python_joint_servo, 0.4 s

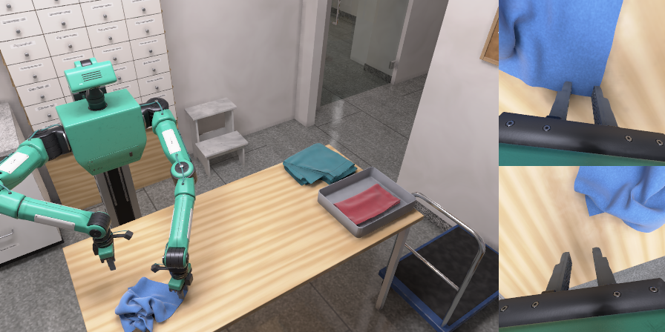R joints 104 35 -118 99 -81 69 -17, 601 -179 145, 1 0 -100, 97 -24 1, 31. L joints 78 -4 -99 28 -89 75 -104, 772 24 16, 0 1 -100, -68 73 1, 30. Torso joints 650. Base. Camera 1702 -224 1369, -67 40 -62, 52 85 -1
right.servo_j([1.822, 0.613, -2.060, 1.726, -1.421, 1.198, -0.295])
right.gripper.move(0.031)
left.servo_j([1.355, -0.070, -1.736, 0.496, -1.551, 1.313, -1.810])
left.gripper.move(0.030)
torso.move(0.650)
base.move(0.000, 0.000, 0.000)

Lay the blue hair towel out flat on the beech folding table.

right.servo_j([1.821, 0.612, -2.059, 1.723, -1.419, 1.200, -0.297])
left.servo_j([1.351, -0.077, -1.736, 0.481, -1.550, 1.312, -1.818])
left.gripper.move(0.026)
